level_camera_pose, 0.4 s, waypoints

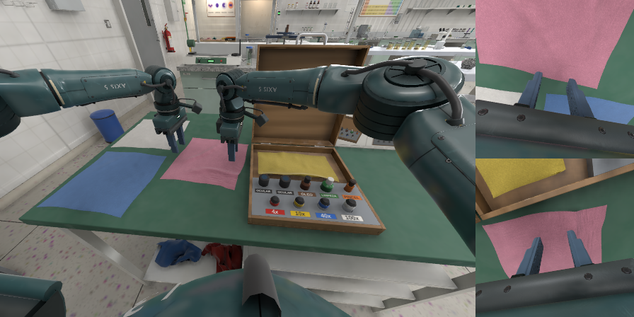R -14 318 407, 0 100 0, -16 0 -99, 40. L -204 317 448, -1 100 -1, -19 -1 -98, 40. Base. Head 6 40. Camera 1181, 0 64 76, 100 0 0
R496580352500600500484500401040 L449579362499600499481499402040 B500500500 E500500

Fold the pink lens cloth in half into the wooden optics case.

R498581356500600500482500402040 L450580366499600499479499402040
